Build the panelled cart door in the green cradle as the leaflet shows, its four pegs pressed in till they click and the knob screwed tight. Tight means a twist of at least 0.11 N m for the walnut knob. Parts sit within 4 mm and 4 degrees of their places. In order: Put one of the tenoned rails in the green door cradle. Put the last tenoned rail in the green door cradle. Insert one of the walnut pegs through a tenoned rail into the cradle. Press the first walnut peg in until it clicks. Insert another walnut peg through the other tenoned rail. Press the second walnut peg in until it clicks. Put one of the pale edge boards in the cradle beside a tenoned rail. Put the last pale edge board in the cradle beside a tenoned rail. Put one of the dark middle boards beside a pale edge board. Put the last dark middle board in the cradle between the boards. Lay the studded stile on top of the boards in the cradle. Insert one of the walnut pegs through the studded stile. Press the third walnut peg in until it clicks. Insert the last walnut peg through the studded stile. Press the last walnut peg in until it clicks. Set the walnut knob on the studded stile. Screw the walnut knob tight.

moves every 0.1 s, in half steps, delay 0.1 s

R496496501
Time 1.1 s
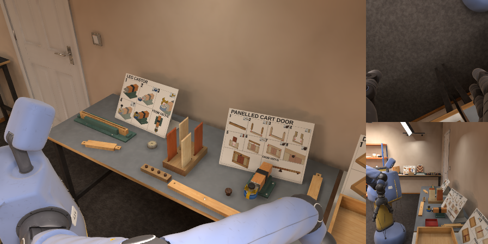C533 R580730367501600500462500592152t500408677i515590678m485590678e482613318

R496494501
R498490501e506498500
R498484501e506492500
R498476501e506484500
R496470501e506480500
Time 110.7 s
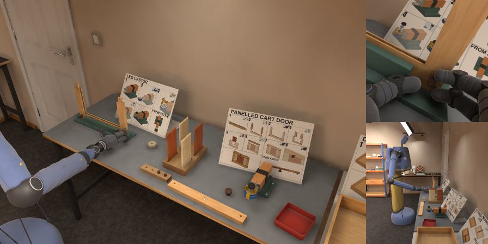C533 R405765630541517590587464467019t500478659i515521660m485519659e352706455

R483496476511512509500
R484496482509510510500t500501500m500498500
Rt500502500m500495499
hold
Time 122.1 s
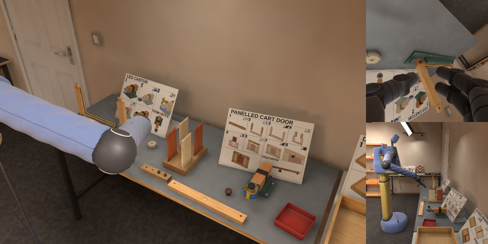C533 R427727575462559571410460485030t500473677i515525678m485525678e451628415

R548474480504454449500
R549472481502452449500
R549472481502452451500e509482516
R551472481501450454500e509482518
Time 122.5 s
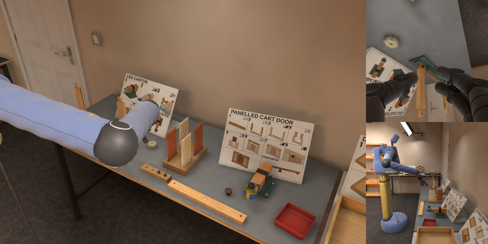C533 R438722570464571561412496453030t500473677i515525678m485525678e452623416

R551472481501448454500e511486522
R551472481499446454500e512488528
R553472482497446455500
R554474484496446457500
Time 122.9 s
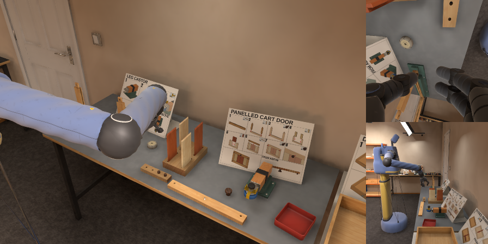C533 R451716564471583548444525421030t500473677i515525678m485525678e455618421

R554478486494444460500
R559480489493444462500
R562482490491442463500
R562484492491440463500
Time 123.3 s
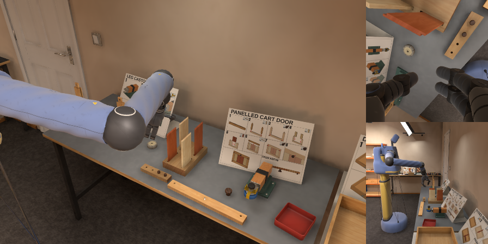C533 R462713561478590536483533407030t500473677i515525678m485525678e456618426

R563486496490440465500
R568490499487440469500
R571494502483438472500
R574496505482438474500
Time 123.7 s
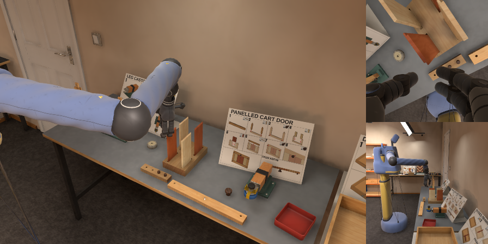C533 R479711559489597520538523410030t500473677i515525678m485525678e460617441

R575496507483438478500e514490583
R572496504482442482500e514472581
R568496503483448486500e514460581
R551496504486460489500e510464568
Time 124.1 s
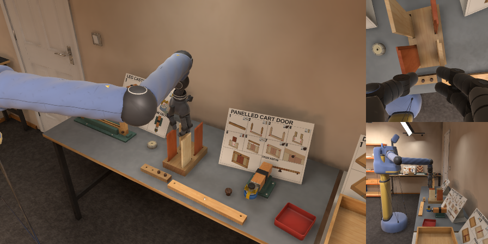C533 R494711559496600507572508431030t500473677i515525678m485525678e462614452

R526494503491480492500
hold
hold
hold
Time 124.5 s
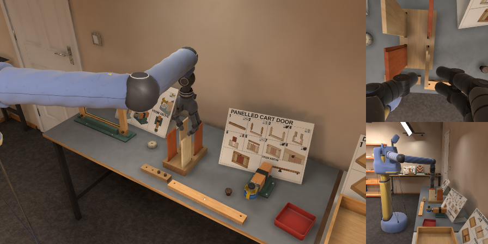C533 R501711559500600500583500445030t500473677i515525678m485525678e463609460

hold
hold
R495498504
R495496504
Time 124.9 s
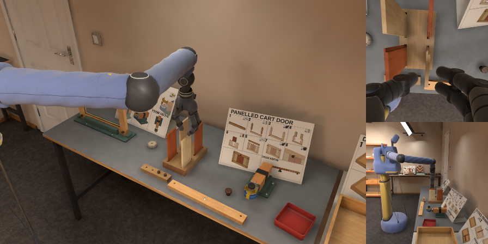C533 R501711560500600500583500445030t500473677i515525678m485525678e463609460

hold
hold
hold
R498518499t500505500i500495500m500495500e501498512
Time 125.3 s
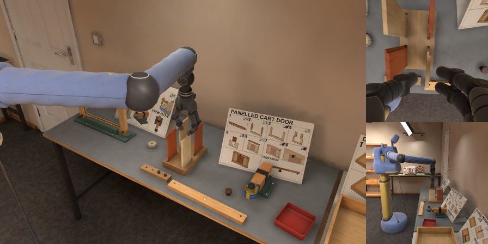C533 R501711560500600500583500445030t500473677i515525678m485525678e463609461

R498538499t500506498i500496499m500495499e500496513
R498546499t500503500i500497500m500497500e500494513
R497546497500498500500t500505499i500496499m500496499e500494513
R497546497t500511496i500491497m500491497e501498516
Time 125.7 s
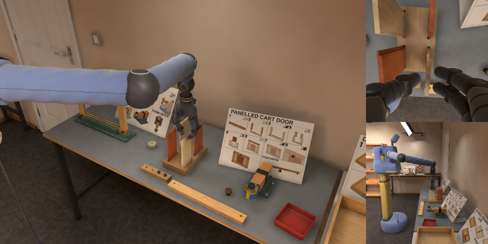C533 R501719560500600500583500445021t500477676i515522678m485521678e463607462

R498538499t500502500i500498500m500498500e501500516
R497524497t500497501i500502501m500502501e498502509
Re499504504
hold
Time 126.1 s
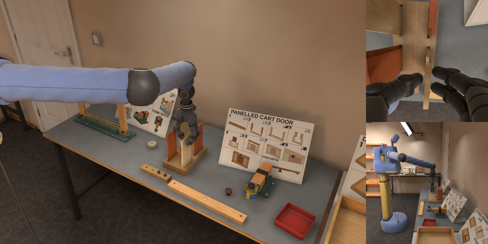C533 R501727560500600500584500445017t500480676i515519678m485519678e464606464

hold
hold
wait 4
Rt500504500i500496500m500496500
hold
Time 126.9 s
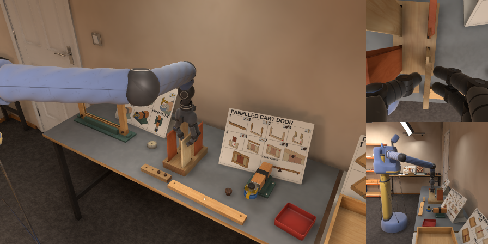C533 R501727560500600500584500445019t500479676i515520678m485520678e464607464

Ri500495500m500495500
Rt500504500i500495500m500495500
Ri500495500m500495500
Rt500503501i500495500m500495500
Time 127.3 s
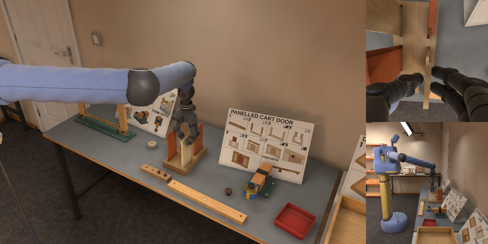C533 R501727560500600500584500445009t500483676i515515678m485515678e464607464

Rt500499500i500499500m500499500
Rt500507497i500495498m500495498
R498496499t500516492i500489494m500489494
Rt500523489i500484492m500484492
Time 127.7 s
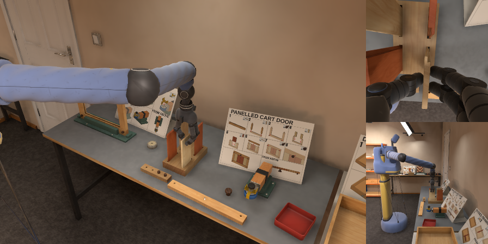C533 R501727560500600500584500445005t500484676i515512678m485512678e464607464

Rt500521490i500484493
hold
Rm500484493
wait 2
R496468501e500476506
R495440497e501444504
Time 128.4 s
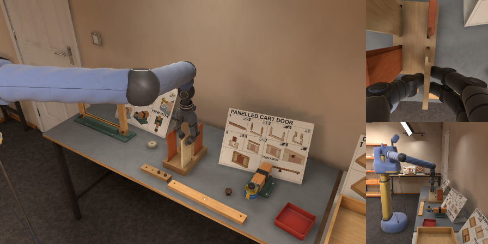C533 R501726559500600500584500445003t500486675i515512677m485512677e464604464

R487422485500504500500e500434485
R475422464500508500500e496438466
R457428433500516500500e493462427
R439434414498522501500e489482405
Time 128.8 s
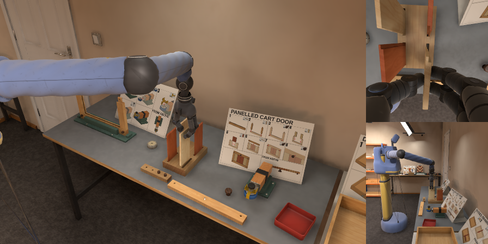C533 R499713556500600500582500443003t500486675i515512677m485512677e463593459

R416442420498526501500
R398450451498530501500
R388462502496530501500
R384482547497528503500e507484544
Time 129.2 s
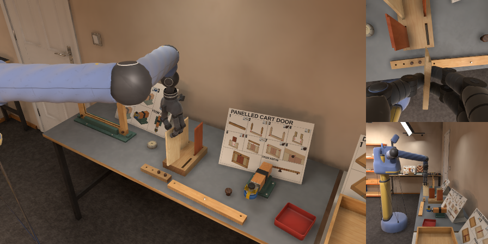C533 R482701541501600501570500429003t500486675i515512677m485512677e460591439

R385494576497526503500e511468578
R386496581497524503500e509456593
R388496579499524502500e504454599
R389496576500524500500e502472599
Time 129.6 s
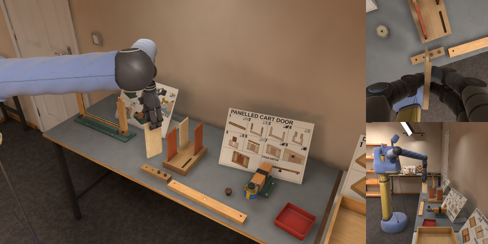C533 R459699554500600499555499416003t500486675i515512677m485512677e462584452

R390496578500524500500e501488602
R390498578501524502500e497492603
R390498580501524502500
R390498580501522502500
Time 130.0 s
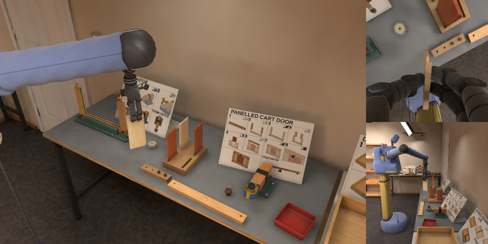C533 R433699573500600498537498407003t500486675i515512677m485512677e461579481

R388496581500522500500
R388496579500524500500e478500615
R390496578500524500500e471498615
R390496578501524502500e466502612
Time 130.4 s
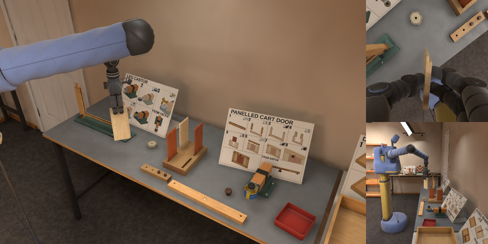C533 R413699588500600498522498403003t500486675i515512677m485512677e458578500

R390496580501524502500e463508609
R392496580500524500500e459510608
R392498578500524500500e449510611
R390498578500522500500e448512605
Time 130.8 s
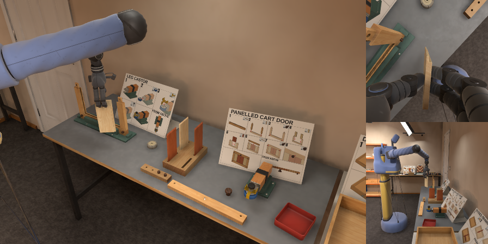C533 R390699606499600497504497400003t500486675i515512677m485512677e449578526

R393496577502522499500e442510600
R395496575502522499500e429482600
R395496575500524500500e422476598
R392496578500524500500e420496597
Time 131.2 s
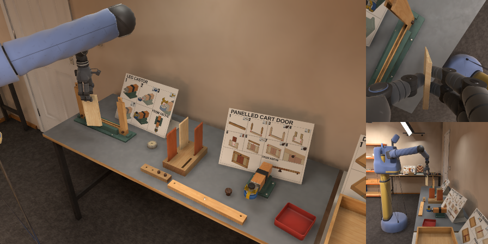C533 R368699622499600497487497401003t500486675i515512677m485512677e435578549

R391498582500524500500e424514589
R396500585502524499500e415512587
R424506595502526499500e412494578
R461514609502528499500e421498565
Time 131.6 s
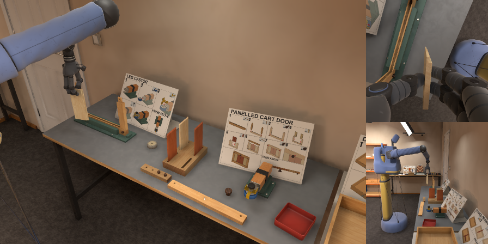C533 R343700642499600496467496406003t500486675i515512677m485512677e411576574

R509520616500528500500e438520552
R545528610501526502500e459538537
R555540588502520501500
R543550562504514499500
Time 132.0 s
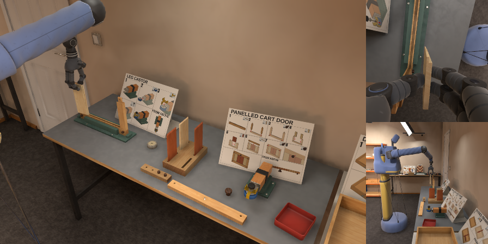C533 R346705666497600495449494414003t500486675i515512677m485512677e400582583

R522536531
R509512508
hold
hold
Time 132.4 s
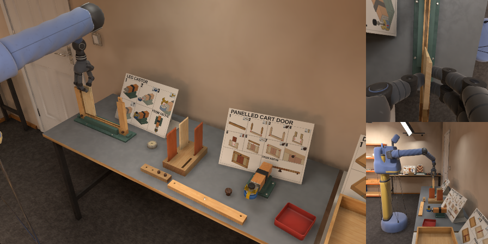C533 R350711673497600496446495416003t500486675i515512677m485512677e399586585

hold
hold
R500500500
R499500498
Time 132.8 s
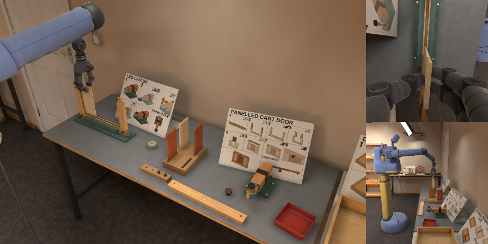C533 R351711672497600497446496416003t500486675i515512677m485512677e399586585

hold
R498498499
hold
hold
R496498499
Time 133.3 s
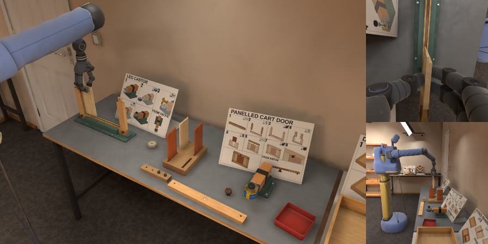C533 R351712672497600497446496416003t500486675i515512677m485512677e399586585

R494500500
R494504500502500499500
R494504500
R494504500
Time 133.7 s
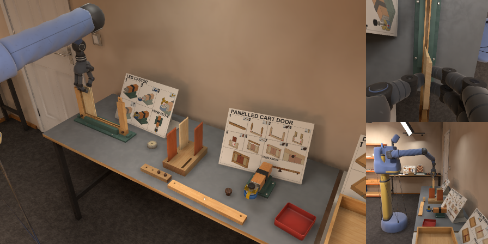C533 R351713672497600498446497416003t500486675i515512677m485512677e399587585

R494504500502500501500
R494506500
R496508499
R496508501
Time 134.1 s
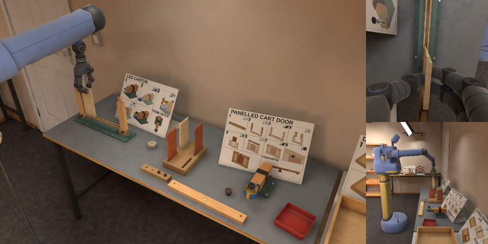C533 R350714673497600499446497416003t500486675i515512677m485512677e400588584

R498506501
R498504499
hold
hold
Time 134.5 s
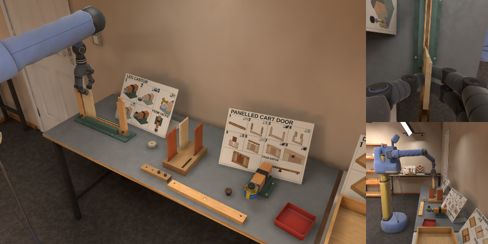C533 R350717673497600499446497416003t500486675i515512677m485512677e399589585

hold
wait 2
R494496500
hold
Ri500483492m500485494
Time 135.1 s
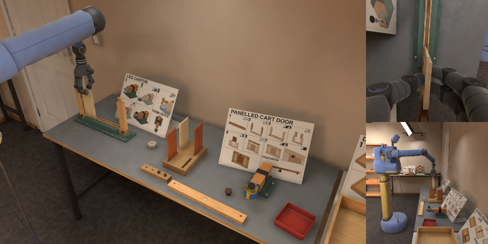C533 R349716673497600499446497416003t500486675i515512677m485512677e399589585

R498496499
hold
hold
R499496498501502502500
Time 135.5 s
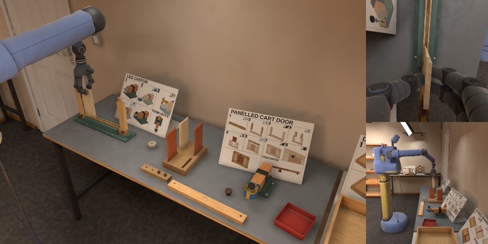C533 R350716673497600499446497416003t500486675i515512677m485512678e399589585

R502496499502504506500
R500496500502506506500
R494498502
R490498503502498501500
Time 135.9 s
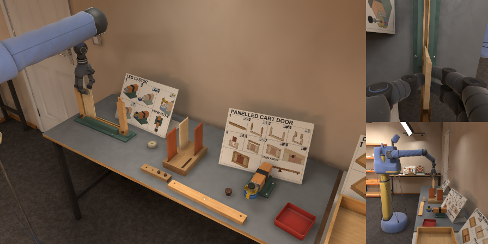C533 R350716673494600500443496418003t500486675i515512677m485512678e402590583

R490498501502494499500
R491498498502492499500
R492498500501492498500
R494496502500498500500
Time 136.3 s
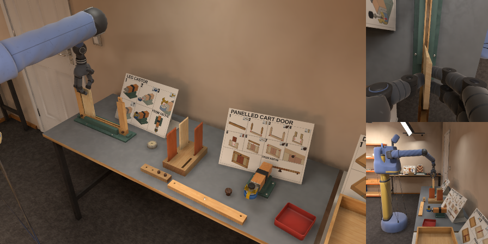C533 R349716673494600501448497415003t500486675i515512677m485512678e401590584

R495496504500504500500
R495498504498508501500
R493498504498508501500
R492498502500502500500
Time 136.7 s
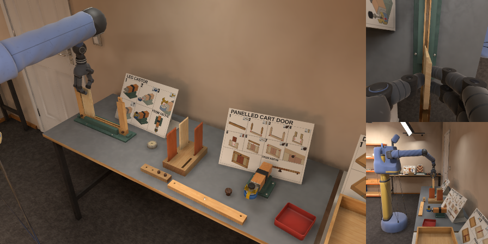C533 R348716674493600500444496417003t500486675i515512677m485512678e401591584

R490496501502496499500
R490496501502494499500
R490498501502494499500
R492502502500498500500
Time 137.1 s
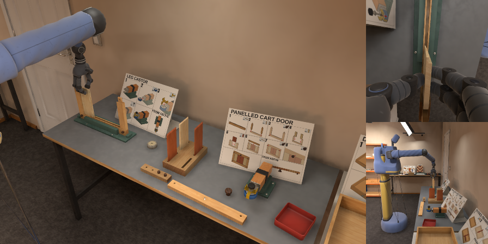C533 R347716675494600501447497415003t500486675i515512677m485512678e400591585

R492504502500502500500
R494502502
hold
hold
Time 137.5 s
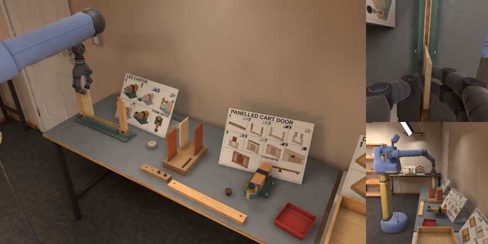C533 R346717675494600500446497416003t500486675i515512677m485512678e399591585

hold
Rt500511495i500491496m500491496
R498494501t500501500i500499500m500499500
Rt500499500i500501500m500501500
R498494499t500498500i500502500m500503500
R498494499t500497499i500503499m500503499
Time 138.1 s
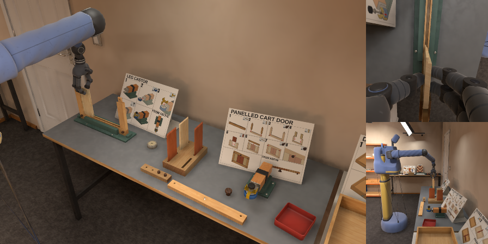C533 R346717675494600501446497416006t500485676i515513678m485513678e399591585

R498490499t500493500i500508500m500509500
R496474499t500489500i500511500m500511500
R496454499t500492501i500509501e492472502
R496444499
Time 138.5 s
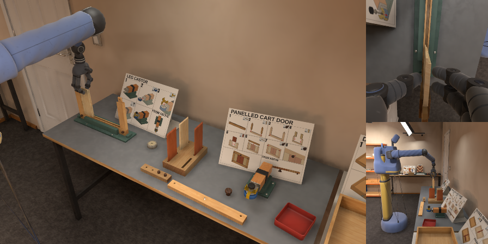C533 R346714675494600501446497416020t500478676i515520677m485521678e399590585

R496446499
R498468499i500501500
R500486500
hold
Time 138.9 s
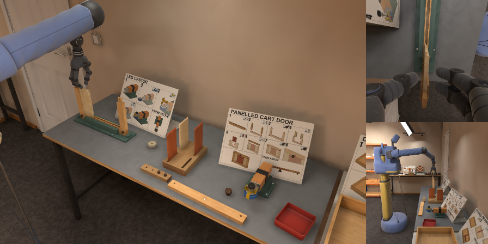C533 R346704675494600501446497416029t500473677i515525678m485526678e400583584

hold
R545486474499516498500
R593474448498530499500
R618468434498536501500
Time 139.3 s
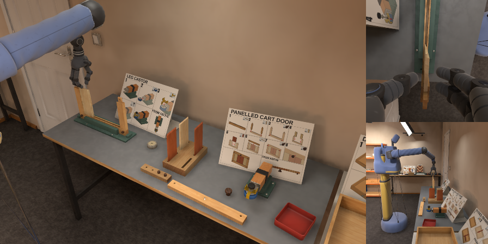C533 R349704674494600501442497418029t500473677i515525678m485526678e403582582

R618470432498536499500e584488425
R617474436498534499500e576486425
R612478440498534499500e568490428
R612482440498536499500
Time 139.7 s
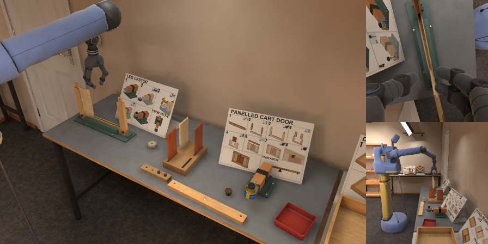C533 R375698660495600502423497436029t500473677i515525678m485526678e422579565

R614486439498536499500
R617492436497534497500e551480427
R617494436497534497500e542472431
R617494436498536499500e544486429
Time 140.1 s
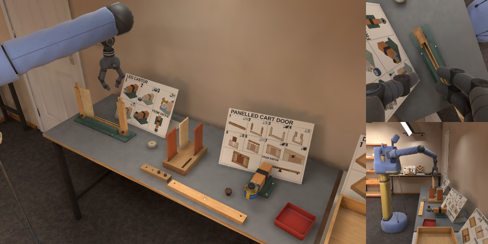C533 R400696647496600502409497458029t500473677i515525678m485526678e436577547

R617496436498536499500
R615496437499534498500
R615498439499534496500
R617498436497536497500e531510437
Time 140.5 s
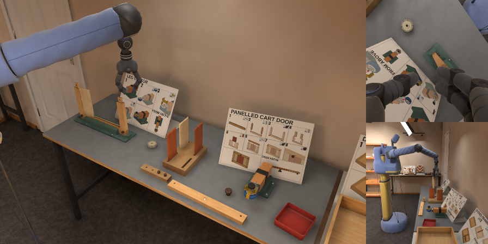C533 R426695633497600502401497483029t500473677i515525678m485526678e446575530

R615498437498536499500e527508442
R613504438498534499500e526514440
R615512437499534496500e523520450
R615520437499536496500e520524455
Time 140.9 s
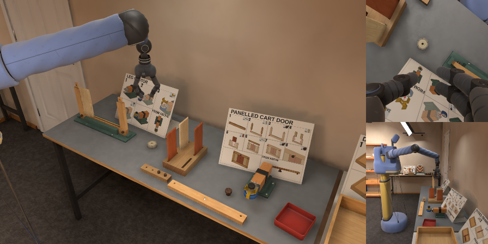C533 R452696620497600501401497510029t500473677i515525678m485526678e453577515

R612524440499536496500e517528459
R610532441499534496500e515534466
R610538441499536496500e513538473
R608540441499536498500e511540480
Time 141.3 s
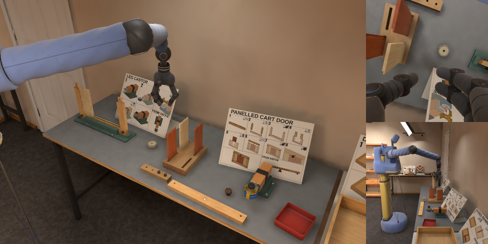C533 R480703605499600501408499538029t500473677i515525678m485526678e458584503

R601538445499532498500e507534488
R563522465499520496500e503526497
R519504486e500512506
Re498504509
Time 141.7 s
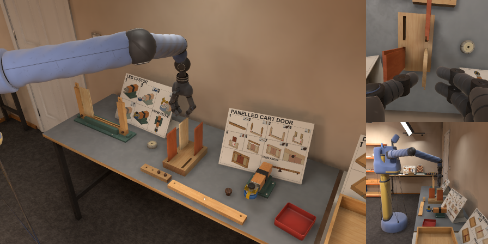C533 R497710596499600500417499555029t500473677i515525678m485526678e459588500

hold
R496500501t500504500i500496500m500496500
R498520501t500505500i500495500m500495500
R499538502t500501500i500499500m500499500
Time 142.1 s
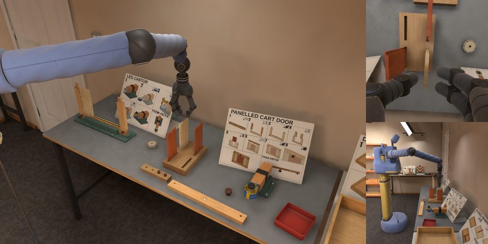C533 R497711596500600500417500555026t500475677i515524678m485524678e459589500

R499548502t500505498i500496499m500496499
R499548502t500501500i500499500m500499500
R499548502t500505499i500496499m500496499
R499542502t500508497i500493498m500493498
